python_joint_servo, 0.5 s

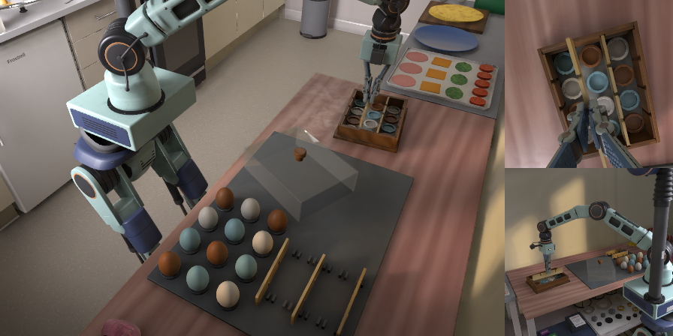R joints -33 54 7 59 -4 66 -57, 546 400 94, 0 5 -100, 99 11 0, 4. Torso joints 374. Base. Camera 737 -642 720, -36 65 -67, 87 49 0
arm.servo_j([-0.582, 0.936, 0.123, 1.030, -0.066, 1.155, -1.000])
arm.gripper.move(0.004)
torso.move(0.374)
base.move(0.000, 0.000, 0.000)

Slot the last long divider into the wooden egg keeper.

arm.servo_j([-0.581, 0.942, 0.124, 1.042, -0.066, 1.142, -1.000])
arm.gripper.move(0.000)
